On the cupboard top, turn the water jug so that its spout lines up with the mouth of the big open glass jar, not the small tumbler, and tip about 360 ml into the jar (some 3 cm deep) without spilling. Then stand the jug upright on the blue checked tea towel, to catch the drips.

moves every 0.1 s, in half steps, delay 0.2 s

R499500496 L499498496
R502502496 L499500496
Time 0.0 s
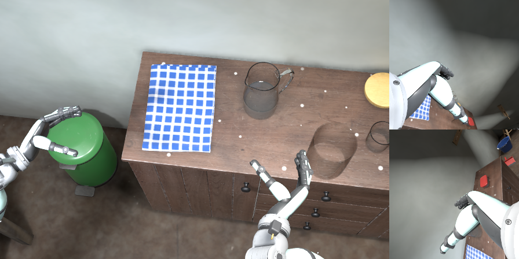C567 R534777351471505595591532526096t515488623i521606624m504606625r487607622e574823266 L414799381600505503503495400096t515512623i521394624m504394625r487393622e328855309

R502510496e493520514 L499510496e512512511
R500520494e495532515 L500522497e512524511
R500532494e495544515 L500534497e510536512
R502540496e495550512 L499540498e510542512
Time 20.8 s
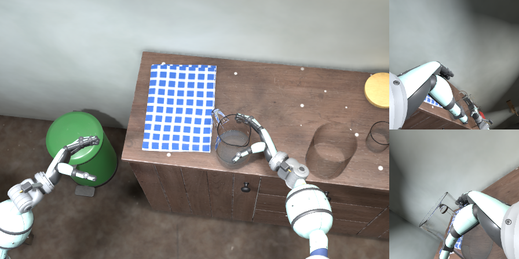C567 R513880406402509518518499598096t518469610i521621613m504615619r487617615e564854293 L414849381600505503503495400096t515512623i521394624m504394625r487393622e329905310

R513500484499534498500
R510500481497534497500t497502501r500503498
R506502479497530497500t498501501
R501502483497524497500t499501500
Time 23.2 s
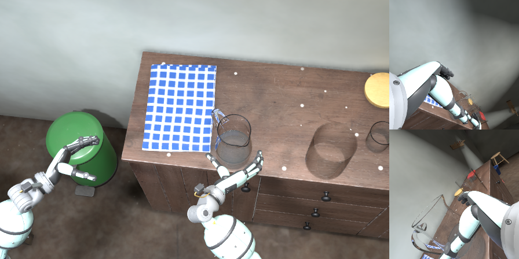C567 R512881394506522597600500494096t515469612i521624612m504624613r488625610e535908297 L414849381600505503503495400096t515512623i521394624m504394625r487393622e329905310

R477498504504538499500e400514544
R478496505504538499500e407500543
R481498506504538499500e415490542
R481496506504538499500e412484539
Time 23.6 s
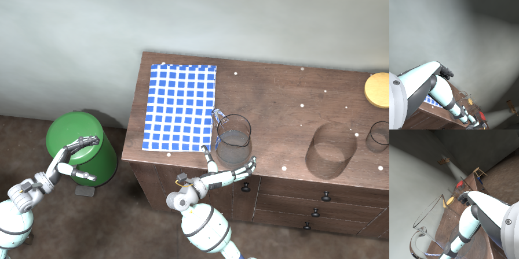C567 R508881395532520592594500467096t515469612i521624612m504624613r488625610e516911306 L414849381600505503503495400096t515512623i521394624m504394625r487393622e329905310

R482498507503538497500e409482536
R481496508503538497500e414472537
R484498509502538499500e416462538
R487496509503536500500e414458535
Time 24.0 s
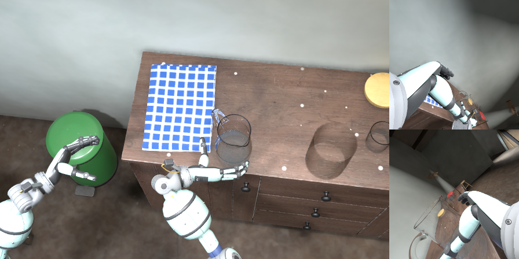C567 R506881396557518580581500442096t515469612i521624612m504624613r488625610e500907312 L414849381600505503503495400096t515512623i521394624m504394625r487393622e329905309

R489494509503530500500e418458528
R491496505500524500500e432460522
R493496501500516500500e453466516
hold
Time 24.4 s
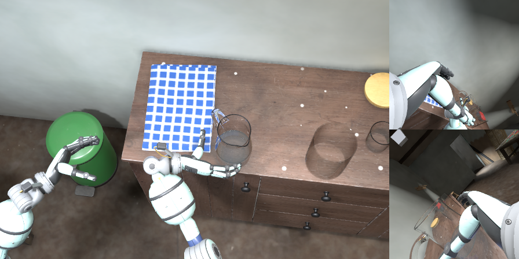C567 R504881398574517565566500425096t515469612i521624612m504624613r488625610e484901317 L414849381600505503503495400096t515512623i521394624m504394625r487393622e329905310

hold
hold
hold
R500498497
